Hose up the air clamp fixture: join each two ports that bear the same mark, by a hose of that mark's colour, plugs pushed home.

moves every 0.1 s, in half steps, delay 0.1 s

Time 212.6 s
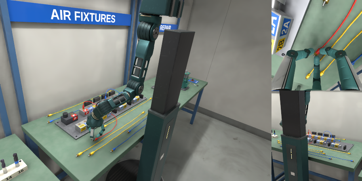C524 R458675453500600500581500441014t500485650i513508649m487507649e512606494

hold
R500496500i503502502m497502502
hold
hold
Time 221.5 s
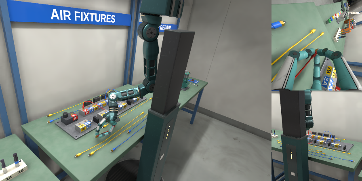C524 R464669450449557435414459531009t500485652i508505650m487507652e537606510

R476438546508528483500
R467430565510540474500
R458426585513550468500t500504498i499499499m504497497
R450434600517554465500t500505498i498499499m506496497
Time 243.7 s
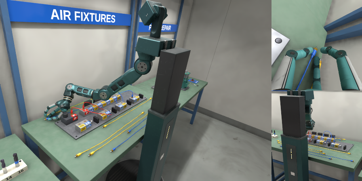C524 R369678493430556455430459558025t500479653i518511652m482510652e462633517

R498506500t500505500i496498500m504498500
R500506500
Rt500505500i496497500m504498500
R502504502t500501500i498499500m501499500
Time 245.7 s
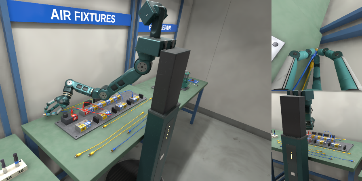C524 R369669493430556455430459558010t500486652i509505650m487508652e462633517

R492478499502502500500
R484456498504504497500
R469430496507506495500
R463418495509508495500
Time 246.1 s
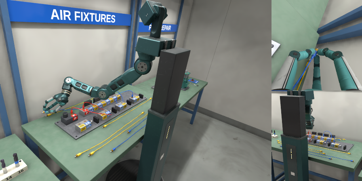C524 R367663493430557457430458558010t500486652i509505650m487508652e460631516

R469406492518514499500
R486418490525520504500
R521476493524520513500
R550542497519516519500
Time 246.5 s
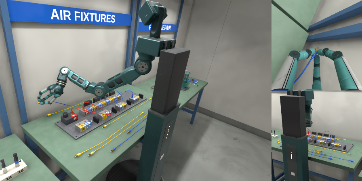C524 R362646492426561474437449559010t500486652i509505650m487508652e454626513

R561570501513510520500t500504499i499499500m505497498
R555558504509506517500m504497498
R543544504504502514500
R533532501503500510500
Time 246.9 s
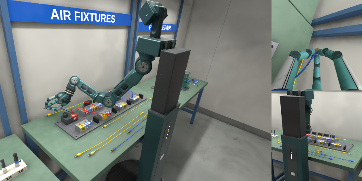C524 R373658493417553484449437558009t500486653i509505650m487508652e471641508

R516516502
hold
R500500500
hold
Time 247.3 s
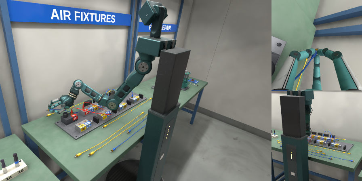C524 R376661493415550484451435558009t500486653i508505650m487508652e477646508

hold
R500494500
R500484500e500484500
R500472500e500470500
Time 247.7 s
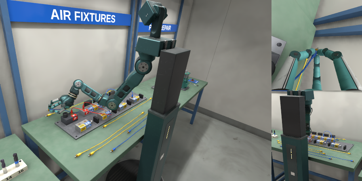C524 R376660493415551484451435558009t500486653i508505650m487508652e477645508

R500462500e502460500
R502454500e500458500
R500442500e496454501
R500448500e496456501
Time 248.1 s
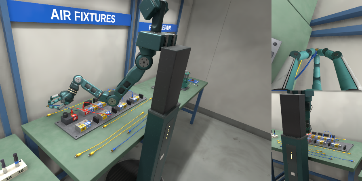C524 R376651493415551484451435558009t500486653i508505650m487508652e477638508

R500456500e498458500
R500464500e502460500
R500460500e502458500
R500458500e500456500
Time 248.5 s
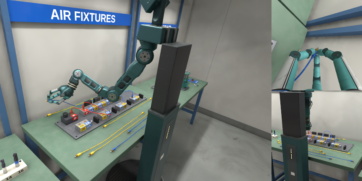C524 R376642493415551484450435558009t500486653i508505650m487508652e477629508

R500454500e500456500
R500458500e500458500
R500458500e500458500
R500458500e500458500
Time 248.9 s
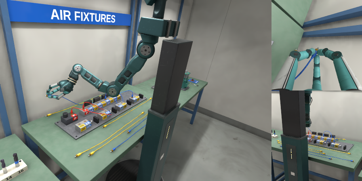C524 R376633493415551484451435558009t500486653i508505650m487508652e477620508

R500458500e502458500
R500458502e500458500
R500458502e502458500
R500458500e502458500
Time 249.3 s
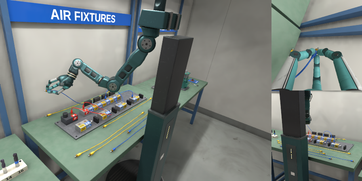C524 R376624493415551484450435558009t500486653i508505650m487508652e477611508

R500458500e502458500
R500458500e500458500
R500460500e502458500
R500466500e504460499
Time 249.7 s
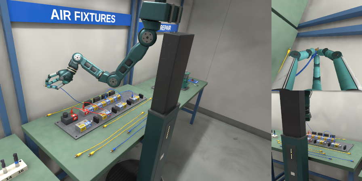C524 R376615493415551484451435558009t500486653i508505650m487508652e477602508

R502478500e506468499
R500488500
R500496500
hold
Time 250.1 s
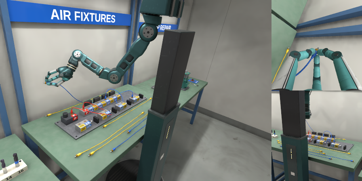C524 R376611493415551484450435558009t500486653i508505650m487508652e477596508

hold
hold
R514494502507494503500
R531494504515482506500
R557508506526468512500
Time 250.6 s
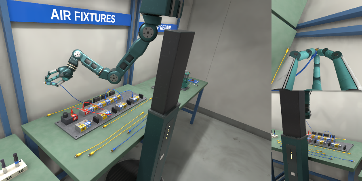C524 R377611493415550484450434556009t500486653i508505650m487508652e478596508

R578526509535454515500
R599538512543444518500
R609542514547440519500t500505498m505497498
R615546513549436517500t500506497i498499499m506496497
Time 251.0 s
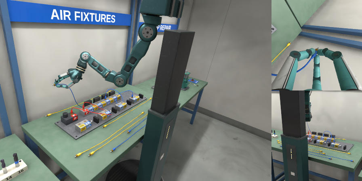C524 R392615494417547469446419522009t500486653i508505650m487508652e490602509

R617546513549434515500i497498498m507496496
R615544515548434511500t500507496m508495495
R616542519550434509500t500507496i496498498m509494495
R617540523549434503500t500508496i497498498m509494495
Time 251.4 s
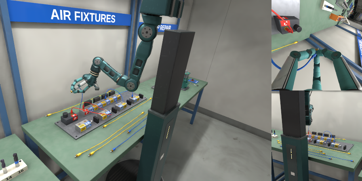C524 R417625497430552450458414470007t500487652i506504649m487507652e508607508

R615540526548434499500
R612540530547432491500
R606540537546432485500
R601538542545434479500
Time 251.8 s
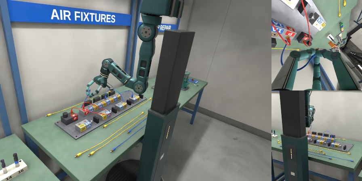C524 R442633503456570444483432428004t500487652i504502647m487507652e522608505

R597534542543434476500
R594530545542434470500
R590530547542436468500
R586532548541436464500
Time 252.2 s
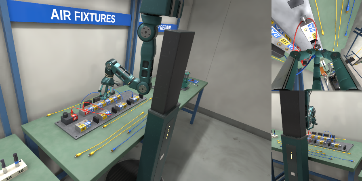C524 R463641513494590457513458410004t500487652i504502647m487507652e527607503

R580536549539438462500
R570548550535442461500
R558562548531448465500
R537570535521462475500
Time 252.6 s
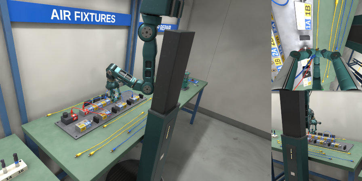C524 R481649524531594489545475414004t500487652i504502647m487507652e534607503

R519572521512480486500
R503558510505492495500
R496538501
R494520499
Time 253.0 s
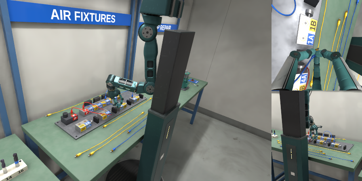C524 R487663530544590506557478421004t500487652i504502647m487507652e537606503

Rt500505498i503502502m506497497
R500502500t500502499i506503503m503498499
hold
hold
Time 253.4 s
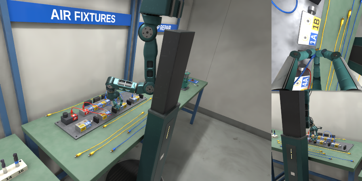C524 R486666530543590506557478421006t500487652i506503648m487507652e536606503

Rm504498498
hold
hold
R498504498m503499499
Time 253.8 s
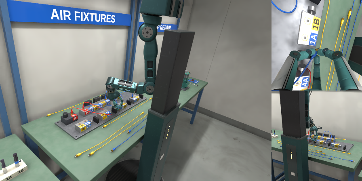C524 R486666530543590506557478421010t500486652i509505650m487508652e537606503

R494506499
R494506499
R494506499t500502499m504498499
R494508499
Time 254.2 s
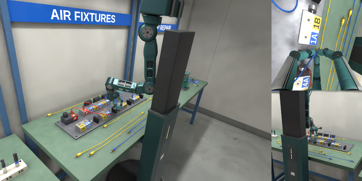C524 R486667530544590506557478421009t500487652i509505650m486508652e536606503

R494510501i501501501
R494508501m504498498
R494506503t500501500m504498498
Rt500500501m504499498
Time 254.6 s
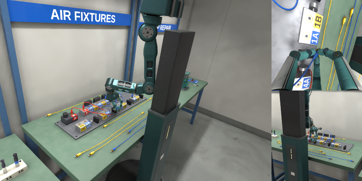C524 R485668529544590506557478421011t500487651i510506651m485508653e535606503

Rt500499501i499500500m504499498
Ri498500499m504499498
Ri498500499m504500499
Ri498500499m504500499
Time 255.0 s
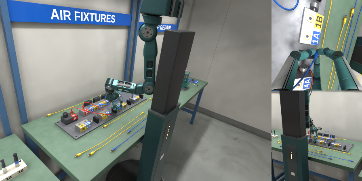C524 R485669530543590506557478421011t500487652i511506651m486508652e535606503

Rt500501499i500500499m502499499
hold
hold
R496502499
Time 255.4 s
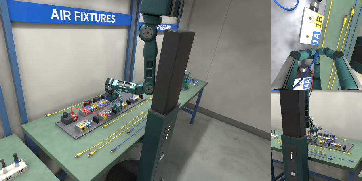C524 R485669530543590506557478421011t500487652i512507651m487508652e535606503

hold
hold
Ri499499500
hold
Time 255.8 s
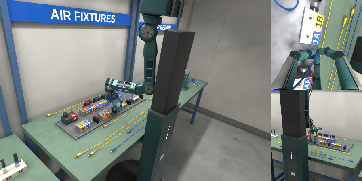C524 R485669530543590506557478421011t500487651i512507651m487508652e535606503

hold
Rt500507496i490494495m511494494
Rt500518490i477487485m524486484
Rt500528481i466481471m534480470
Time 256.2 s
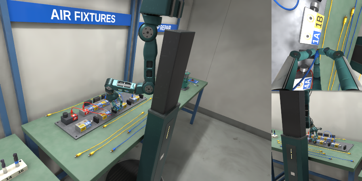C524 R485669530543590506557478421010t500488651i512507651m488507652e535606503

R498500498t500528480i466480469m534480469
hold
hold
hold
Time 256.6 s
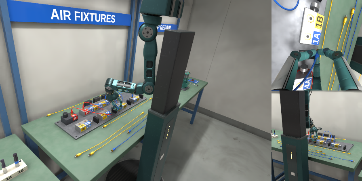C524 R485669530543590506557478421006t500490650i510506650m489506651e535606503

R498498498m534480469
R502490500
R510474499
R510450499500502500500t500524484i469482473m532481472
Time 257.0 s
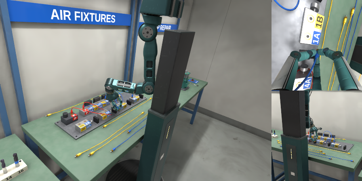C524 R484668530543590506557478421006t500490650i510506650m489506651e535606503

R504426499501504504500t500519489i475485481m526485480
R482408499504514514500t500519488i474485480m527484479
R455398495506526527500t500523485i471483476m530483475
R426400495508538539500t500526482i468482472m533481471
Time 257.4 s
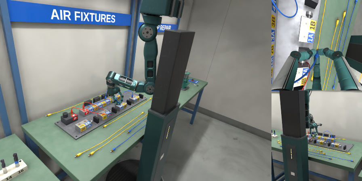C524 R484654529539592506555482418006t500490650i510506650m489506651e536606503

R407412500509546547500t500527481i467481470m534480469
R394432507510550551500
R391454516512552551500
R399488527513550549500
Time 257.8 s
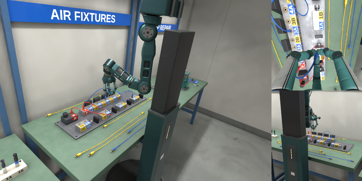C524 R466636529509600504530501405006t500490650i510506650m489506651e525608505

R409530542515546544500
R432566548511538535500
R459588549509526523500
R481590537506516513500
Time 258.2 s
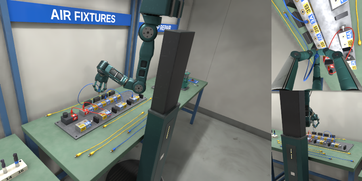C524 R446640537481597514495513401006t500490650i510506650m489506651e518608506

R495582521
R501566508
R502546502
R502526500t500525483i469482473m532481472
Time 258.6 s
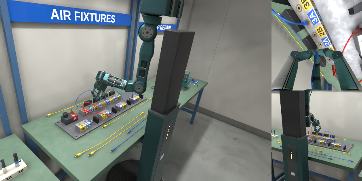C524 R443656542476595518487515402006t500490650i510506650m489506651e520608505

R502514500t500520487i474485480m527485479
Rt500519489i476486482m526485481
hold
hold
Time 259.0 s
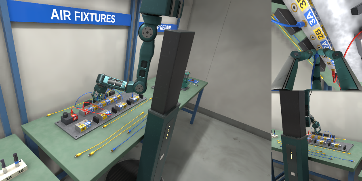C524 R443660542476595518487515402006t500490650i510506650m489506651e520608505

hold
hold
hold
R500502502497500505500
R501502504495500507500
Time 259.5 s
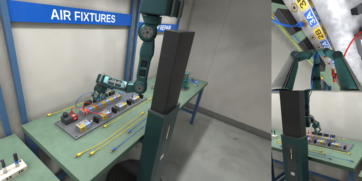C524 R443660542476595518487515402006t500490651i510506650m489506651e520608505

R501502504495500505500
R500502502
R500506500
R500506500
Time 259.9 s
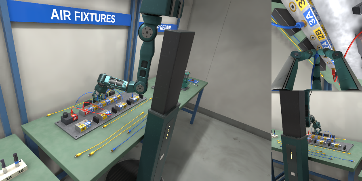C524 R443661543473595515487512402006t500490651i510506650m489506651e521608505

R500508500
R500508500
Rt500521487i474485480m528484479
R500508500t500524484i471483475m531482474
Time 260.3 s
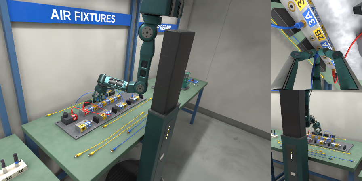C524 R443662543473595515487512402006t500490651i510506650m489506651e521608505

Rt500526481i468481471m534481470
Rt500528480i466481469m535480468
hold
R500508500t500527481
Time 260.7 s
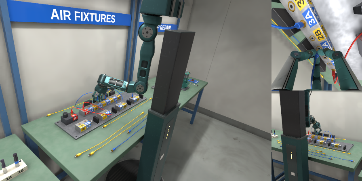C524 R443662543473595515487512402006t500490650i510506650m489506651e521608505

R500506500
R500500500
R498492500499500496500
R496484501496500488500
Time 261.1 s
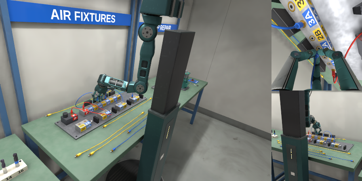C524 R443662543473595515487512402006t500490650i510506650m489506651e521608505

R494480499495500482500t500523486i471483477m530483476
R498486498496500486500t500519489i476486482m526485481
hold
R500500500500500498500t500519488
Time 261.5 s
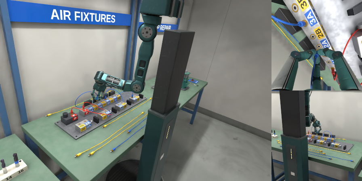C524 R443659542482598513488511401006t500490651i510506650m489506651e516608506

R500500502
hold
hold
hold
R502506500500500498500
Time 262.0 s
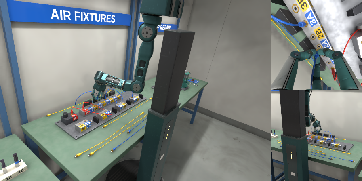C524 R443659543483598513488511401006t500490651i510506650m489506651e516608506

R502510502501500496500
R500510502
R500508500
R500508500
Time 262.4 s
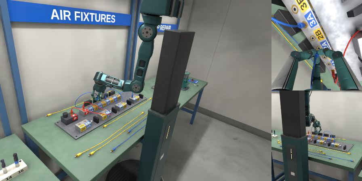C524 R443661543485598513488512401006t500490651i510506650m489506651e515607506

R502508500
R502508500
R502508500
R500508500
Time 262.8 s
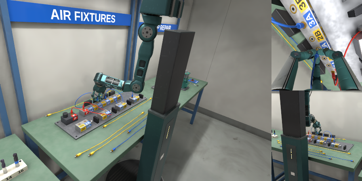C524 R443662543484598513488512401006t500490651i510506650m489506651e515607506

Rt500522486i472484478m529483477
Rt500525483i469482473m532481472
R500506500t500528480i466481469m535480468
hold
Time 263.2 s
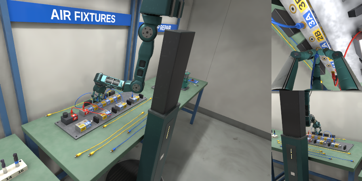C524 R443662543484598514488512401006t500490650i510506650m489506651e515607506

hold
R500512500
R500516500
R500520500
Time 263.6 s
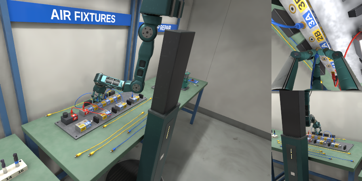C524 R443663543484598514488512401006t500490650i510506650m489506651e515607506

R500524502
R498528502
R498530500
R498524500
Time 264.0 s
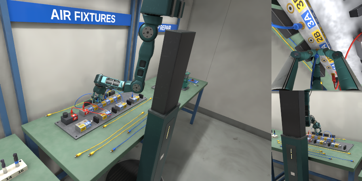C524 R443664543484598514488512401006t500490650i510506650m489506650e515607506

R498524500498500498500
hold
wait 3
R498516500
R498506500
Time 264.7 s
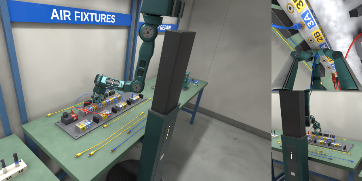C524 R443664543484598514488512401006t500490650i510506650m489506650e515607506

R498502500
R498498500
R498496500
hold
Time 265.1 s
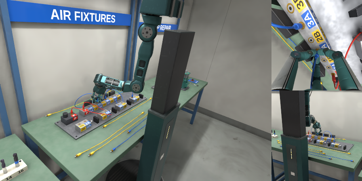C524 R443664543485598513488511401006t500490650i510506650m489506650e515608506

hold
R500498500t500524484i469482474m532482473
R500500498t500512493i482490488m519489487
R502500498t500497500i499500499m502499499
R504496497t500492502i506503502m495503502
R504480497t500488502i510506502m492505502
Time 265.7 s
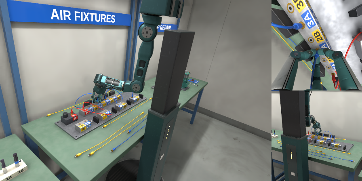C524 R443664543485598513488511401008t500489651i510506650m489507651e515608506

R504458497t500489502i510506502m492505501
R511430492t500495501i505503501m495503501
R517408491502502498500m499501500
R515388508507506495500t500502500i499499500
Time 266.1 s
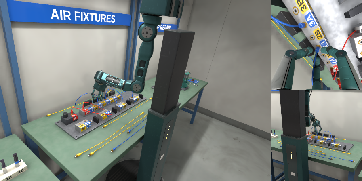C524 R445656542484598513488511401029t500477653i520511653m481511653e516608506

R505376532515510492500
R492374554522514487500
R482380569526516484500
R479384578526518482500
